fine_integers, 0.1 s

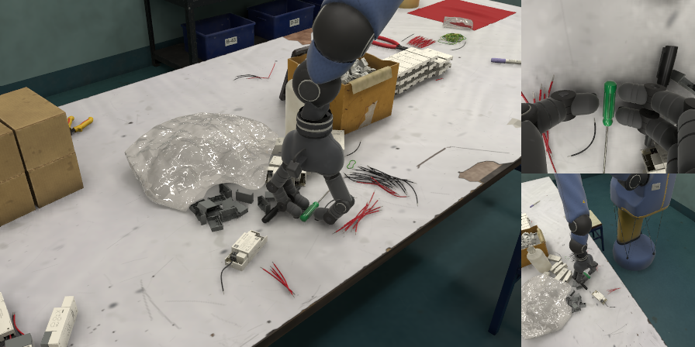R 447 -758 3, 0 -1 -100, 28 -96 1, 19, tips 0 -22 158, 15 20 160, -15 20 160. Camera 1023 -215 612, -54 -64 -55, -76 65 -1
44662,-75833,252,31013,4504,40,1894,0,-2164,15823,1517,1980,16044,-1517,1979,16041

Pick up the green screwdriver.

44571,-75754,203,31009,4507,48,1938,0,-2215,15848,1517,1975,16063,-1517,1975,16063
